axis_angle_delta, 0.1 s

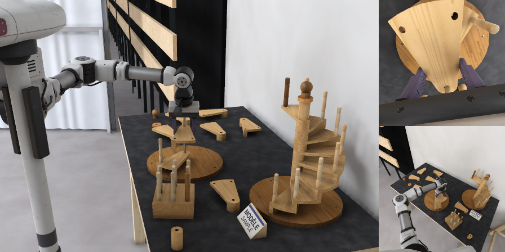R 769 -227 164, 14 7 -99, -43 90 0, 60. Base. Camera -509 -901 746, 83 42 -36, 45 -89 0

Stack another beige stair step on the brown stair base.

position: -0.1 0.0 -4.9; rotation: -0.03 -0.07 -1.00 0.3; gripper: 5.1
base: 0.0 0.0 0.0
